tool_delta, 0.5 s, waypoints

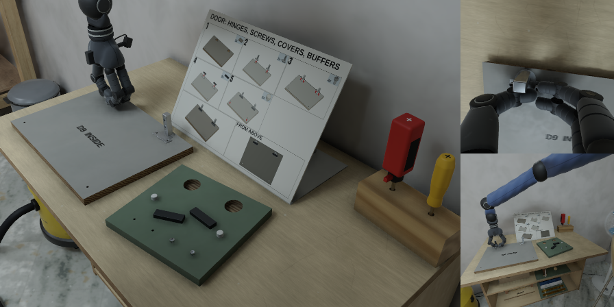R -319 632 1112, 0 100 -1, 71 -1 -71, 0, tips 0 -12 158, 15 10 160, -15 8 159. Base. Camera 662, -1 59 81, 100 1 0

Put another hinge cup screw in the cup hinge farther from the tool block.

R500500503t500500500i500499500m500500500 B500500500
